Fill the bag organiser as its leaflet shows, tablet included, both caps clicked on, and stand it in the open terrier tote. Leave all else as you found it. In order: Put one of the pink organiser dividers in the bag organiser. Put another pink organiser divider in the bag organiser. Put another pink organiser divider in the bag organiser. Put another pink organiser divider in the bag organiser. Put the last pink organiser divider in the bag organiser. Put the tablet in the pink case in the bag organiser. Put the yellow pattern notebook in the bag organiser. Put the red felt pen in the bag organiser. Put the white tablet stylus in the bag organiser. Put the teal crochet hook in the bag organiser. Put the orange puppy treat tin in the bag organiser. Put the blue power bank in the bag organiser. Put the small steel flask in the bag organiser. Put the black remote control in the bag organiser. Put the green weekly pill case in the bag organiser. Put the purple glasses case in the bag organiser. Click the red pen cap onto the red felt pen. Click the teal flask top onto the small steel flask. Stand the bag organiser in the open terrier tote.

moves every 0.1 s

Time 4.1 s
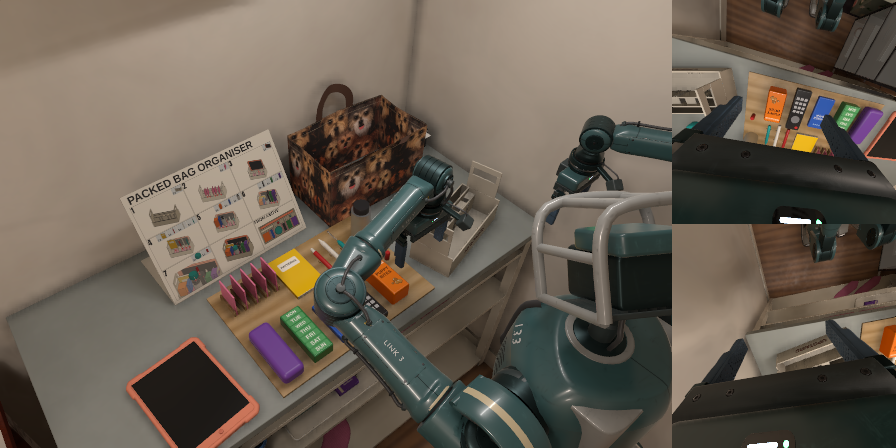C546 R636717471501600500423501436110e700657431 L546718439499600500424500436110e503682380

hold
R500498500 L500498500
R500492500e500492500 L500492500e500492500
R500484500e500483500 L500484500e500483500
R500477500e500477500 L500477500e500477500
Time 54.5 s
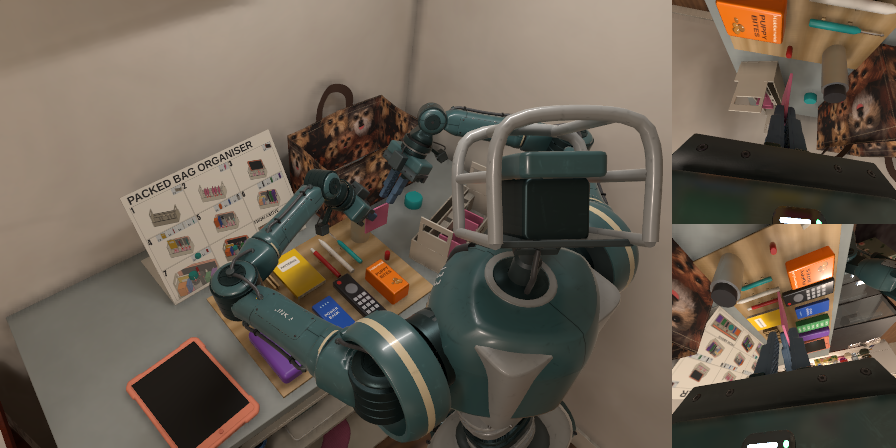C546 R532719480458586472555500416016e628678479 L523726474553577536445499583003e459688388

R491522492
R491518493
R494511496
hold
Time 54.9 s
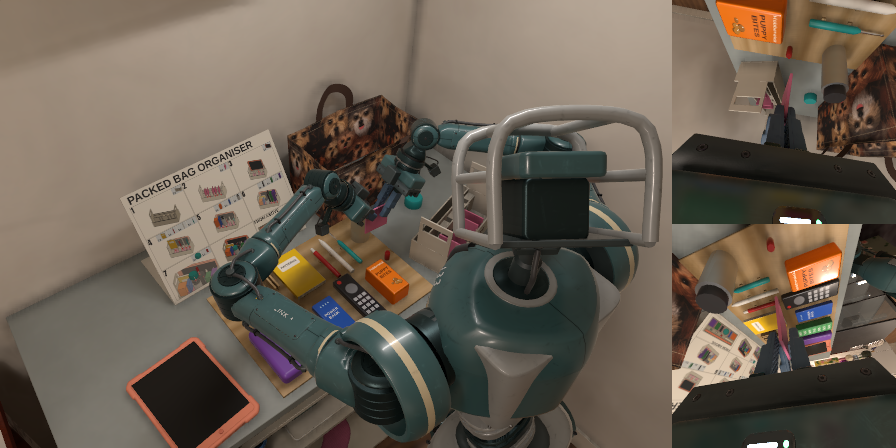C546 R529726477458586472555500416016e625681479 L523726474553577536445499583003e459688388

hold
R500500500
R500500500500500500484
hold
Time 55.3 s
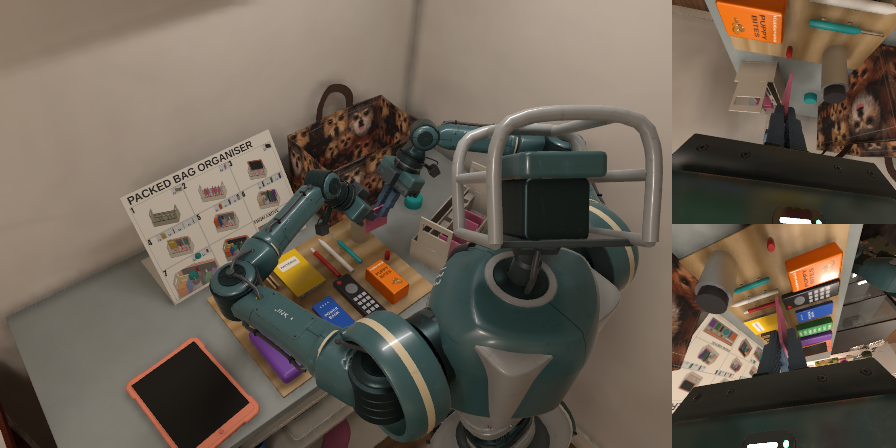C546 R529726477458586472555500416006e625682479 L523726474553577536445499583003e459688388

hold
hold
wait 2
L500500500500500500540
L500500500500500500540
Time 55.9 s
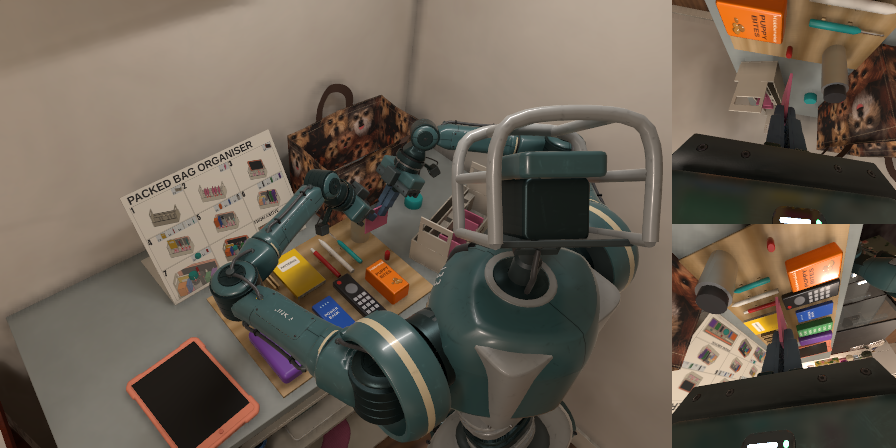C546 R529726477458586472555500416003e625682479 L523726474553577536445499583006e459688388

L500500500500500500540
L500500500500500500540
L500500500500500500540
L500500500500500500540
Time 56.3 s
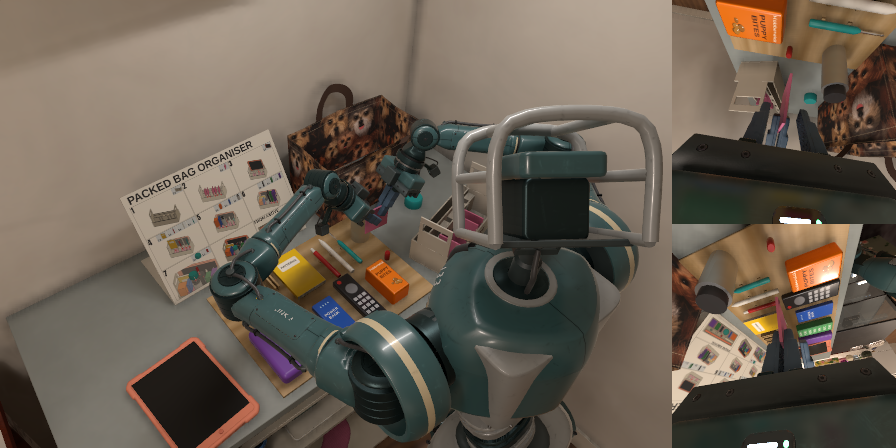C546 R529726477458586472555500416003e625682479 L523726474553577536445499583042e459688388

L500500500500500500538
hold
hold
hold
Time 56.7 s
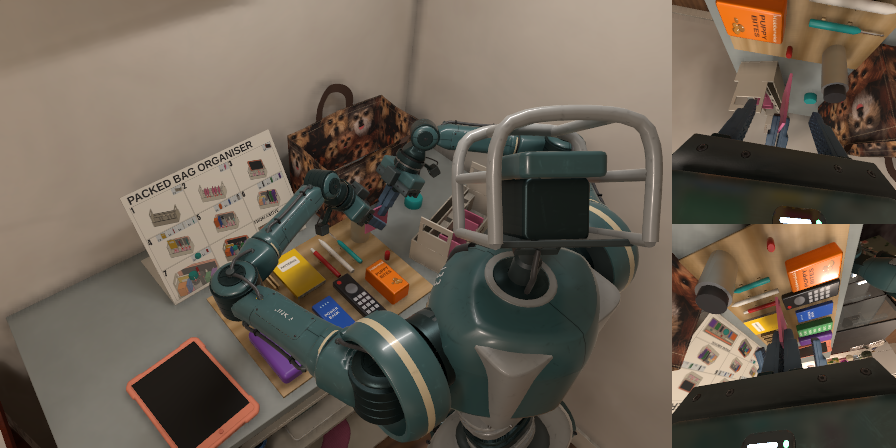C546 R529726477458586472555500416003e625682479 L523726474553577536445499583078e459688388

hold
hold
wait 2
L496495497
L489486492
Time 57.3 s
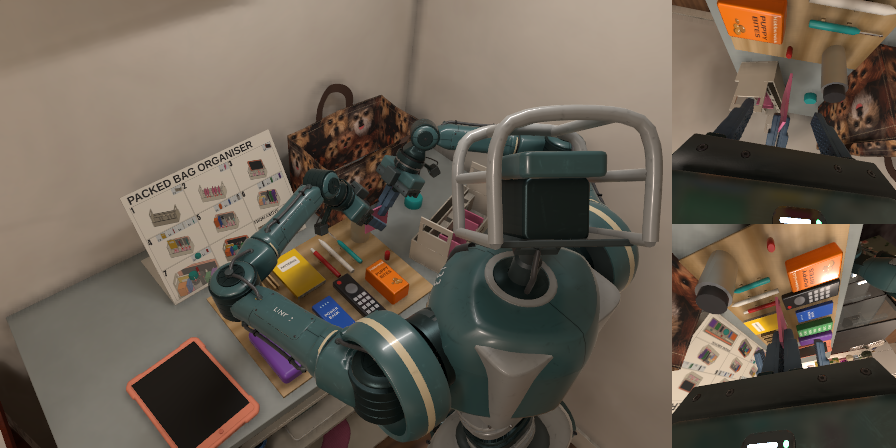C546 R529726477458586472555500416003e625682479 L522725474553577536445499583080e459687388

R506501503500503500500 L480483488499497500500e486489484
R517503509500508500500 L474488484498494500500e483489479
R532506517500515500500 L465499481497488500500e479494469
R545509523499521500500 L455510476496482500500e477497461
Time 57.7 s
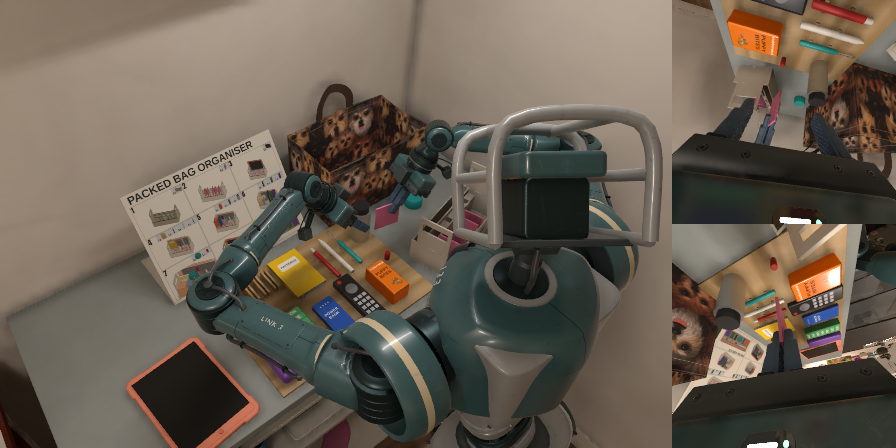C546 R538728482454586479541500409003e633681478 L509722467548578540434502576080e452684379

R552509528500525500500 L447518473495478501500
R556510529500527500500 L443521471494477501500
R557510530500527500500 L442521470494476500500
R558511530500527500500 L441522469494475500500
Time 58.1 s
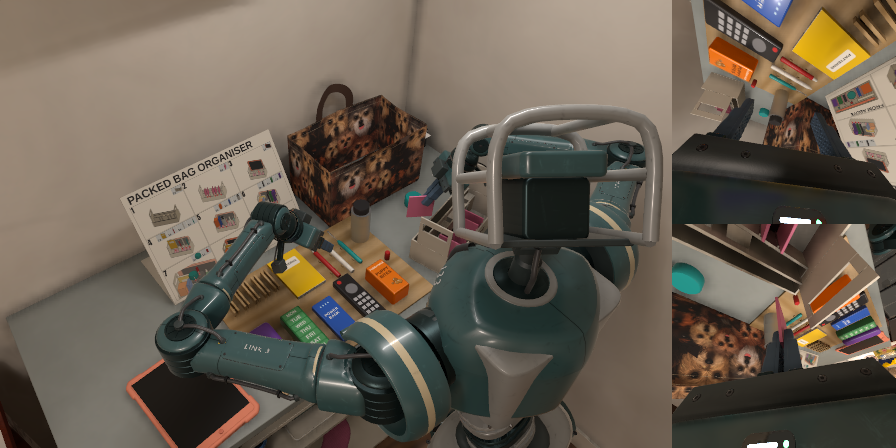C546 R561732494449586498504500400003e655680467 L485730454533581548413506549080e443684360

R558511530500527500500 L441522469494475501500e491498457
R558511530500527500500 L441521469494476501500e494496460
R559511531500526499500 L441521469494476501500e497498464
R558510530500526499500 L441522469494476501500e499500467
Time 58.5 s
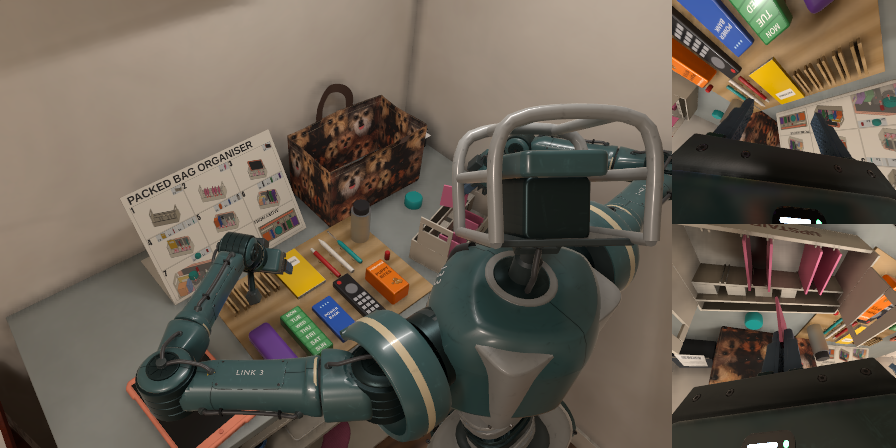C546 R586737507452586517466500406003e670677455 L461739441514586549401508515080e440683342

R552510526500523500500 L440522468494475501500e500499470
R540508520500518500500 L441521468494475501500e501500474
R529507515500514499500 L441520468495475501500e502500477
R522508511500511499500 L441522467494475500500e502500482
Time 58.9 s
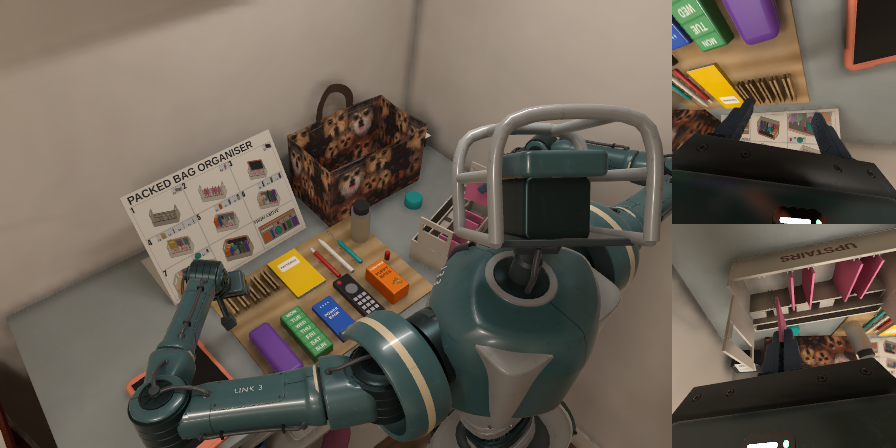C546 R602740514459586529443500418003e676675448 L436748427497589544403507478080e441683331

R516512507500507500500 L441522467494475500500e502501486
R511517505500504500500 L442521467494476501500e501501492
R505515503500502500500 L443520467494476501500
R502509501500501500500 L443520467495476501500
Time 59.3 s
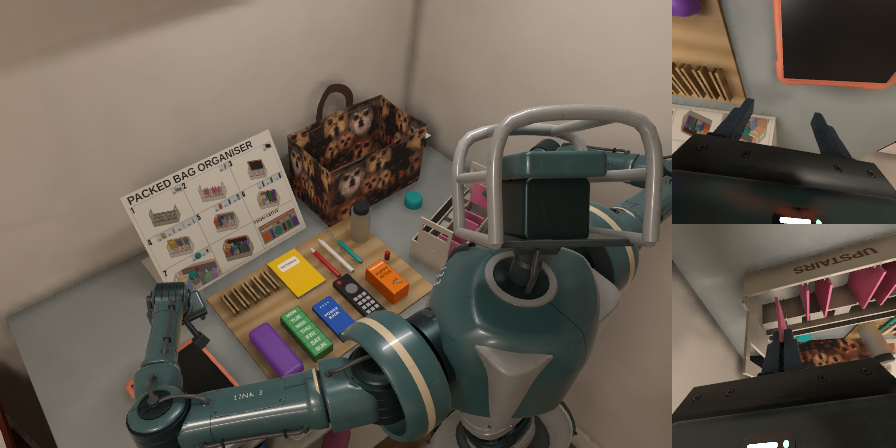C546 R606746516460586531438500421003e676675447 L411757413483593533416504445080e441684327

R500502500 L451518471495479501500
L462513478496484501500
L477508487498490501500
L490503494499496500500
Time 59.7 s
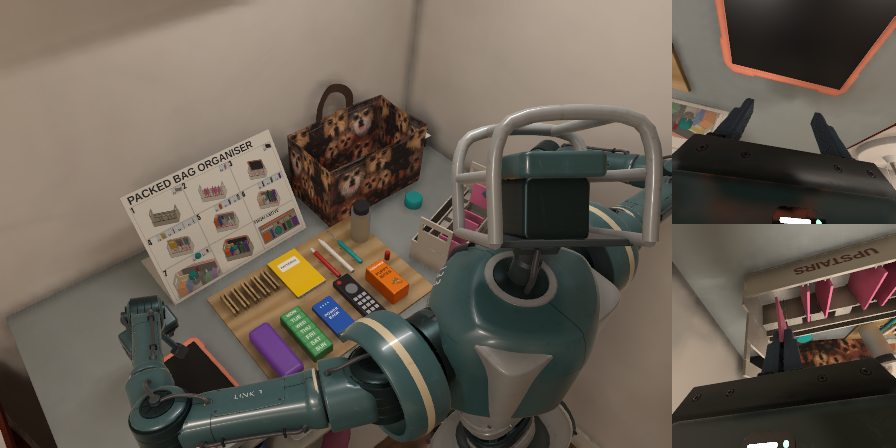C546 R606746516460586531438500421003e676675447 L397762405476594525429500429080e441686328

hold
hold
hold
hold
R500504500
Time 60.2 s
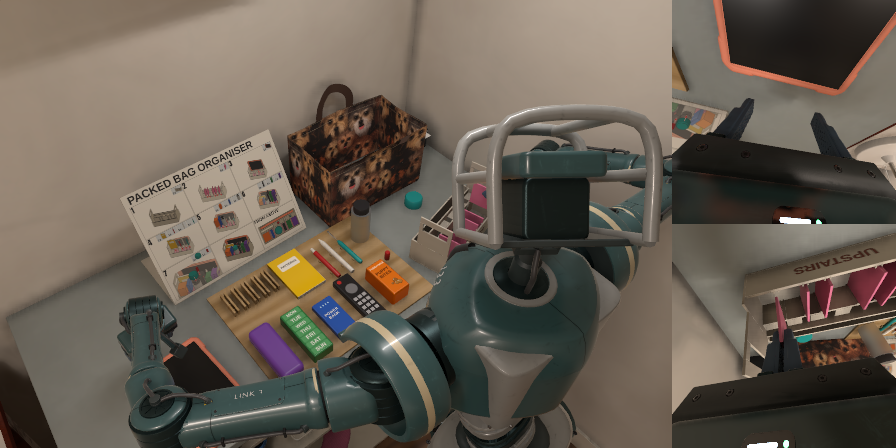C546 R606746516460586531438500421003e676675447 L397762405476594524429500429080e441686328

R499508500
R499510500
R499509500
R500506500
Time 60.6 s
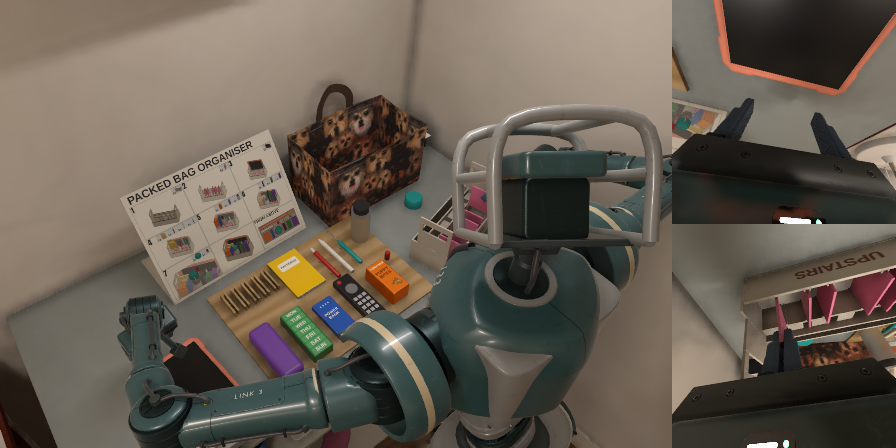C546 R605750516460586531438500421003e675676448 L397762405476594524429500429080e441686328

hold
hold
hold
R500508499499500500500
R500517499
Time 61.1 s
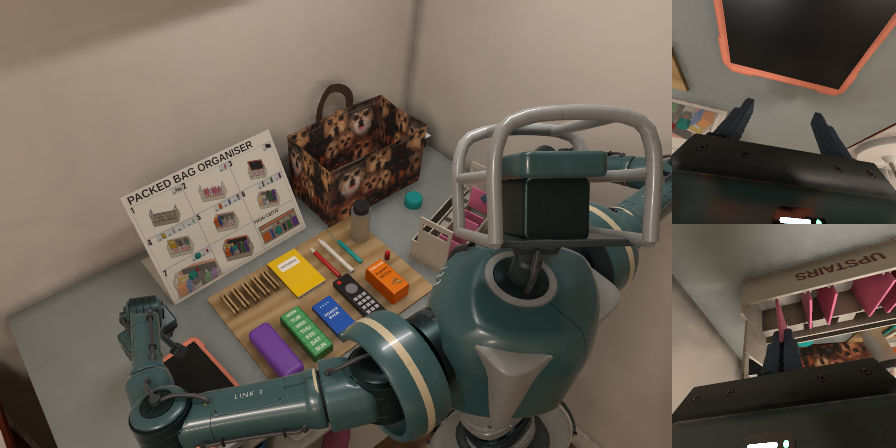C546 R606751516460586531438500421003e675676449 L397762405476594524429500429080e441686328

R500523500
R500523500
R499521499
R500518499
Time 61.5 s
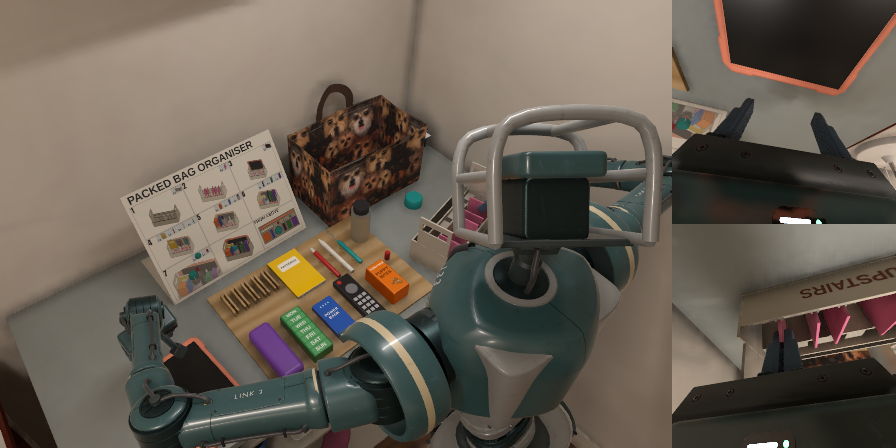C546 R605760516460587531438499421003e673678452 L397762405476594524429500429080e441686328

R500511500
hold
hold
hold
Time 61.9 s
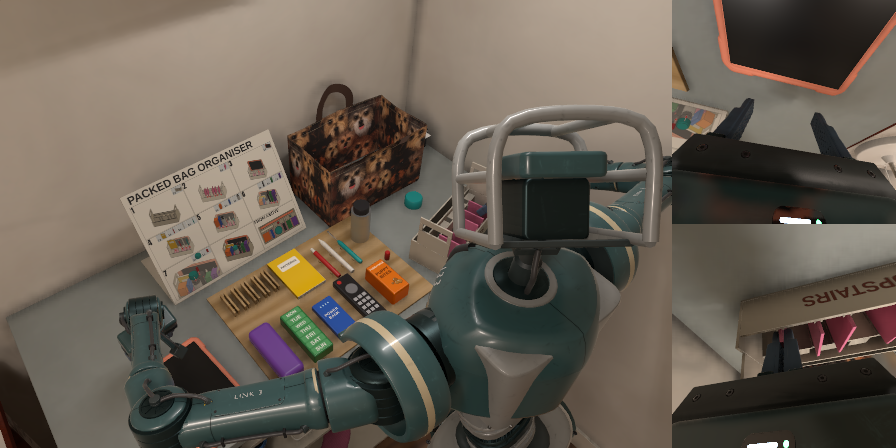C546 R605763516460586531438500421003e672679452 L397762405476594524429500429080e441686328

R500501500500500500513 L498513504
L496525507500500501500
L497530507
R500498500 L499526503
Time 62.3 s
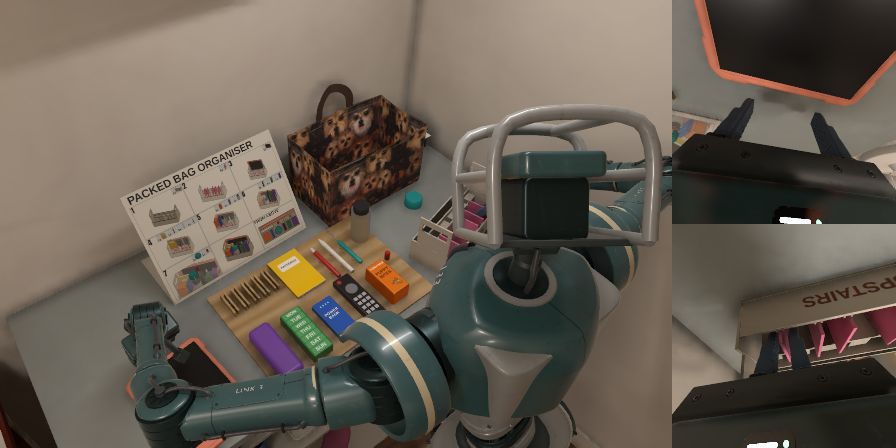C546 R605763516460587531438500421016e672679453 L396771407476594524429500429080e441689332

R500488500 L502520499e501505505
R500478500 L504513495e500501500
R500475500 L507505492500500500500
R500478499499500499500 L511501487
